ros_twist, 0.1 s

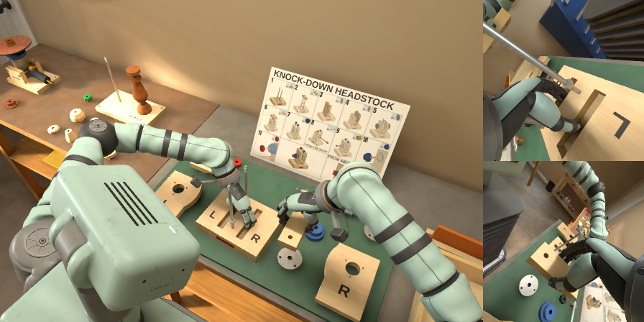R 409 -126 223, 0 0 -100, -1 100 0, 37, tips 12 15 104, 21 65 105, 6 65 105. L 459 52 54, 0 0 -100, 30 95 0, 50, tips 12 -7 105, 20 -71 106, 5 -69 105. Base. Camera -19 -259 908, 57 36 -74, 50 -87 -3

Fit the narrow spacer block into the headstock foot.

right_twist: {linear: {x: 0.000, y: 0.000, z: 0.000}, angular: {x: 0.00, y: 0.00, z: 0.00}}
right_gripper: {position: 0.022}
right_thumb: {thumb_x: 0.000, thumb_y: 0.000, thumb_z: 0.000}
right_index: {index_x: 0.000, index_y: 0.000, index_z: 0.000}
right_middle: {middle_x: 0.000, middle_y: 0.000, middle_z: 0.000}
left_twist: {linear: {x: 0.001, y: 0.000, z: 0.029}, angular: {x: 0.00, y: 0.00, z: 0.00}}
left_gripper: {position: 0.050}
left_thumb: {thumb_x: 0.000, thumb_y: 0.000, thumb_z: 0.000}
left_index: {index_x: 0.000, index_y: 0.000, index_z: 0.000}
left_middle: {middle_x: 0.000, middle_y: 0.000, middle_z: 0.000}
cmd_vel: {linear: {x: 0.000, y: 0.000}, angular: {z: 0.00}}
